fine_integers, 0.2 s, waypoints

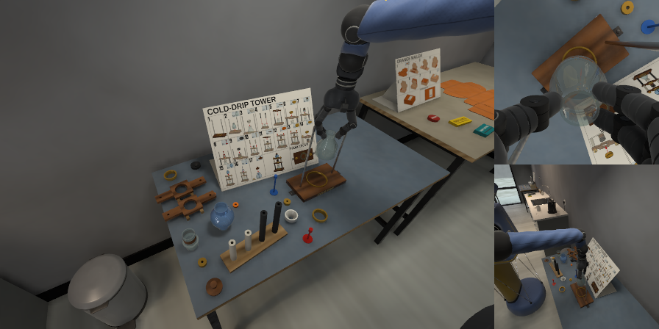R 767 -453 278, -1 -1 -100, 43 90 -1, 30, tips 0 -26 176, 15 25 178, -15 27 178. Base. Head -10 43. Camera 138 -22 774, 72 -13 -69, -18 -98 0
76652,-45300,27843,-6875,-30526,186,2973,0,-2596,17645,1517,2513,17770,-1517,2741,17807,0,0,0,-1779,7522

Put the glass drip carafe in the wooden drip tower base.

76599,-45258,21562,-7157,-30534,32,1478,0,-1344,17228,1517,1537,17477,-1517,1654,17473,-1,7,-2,-1779,7522
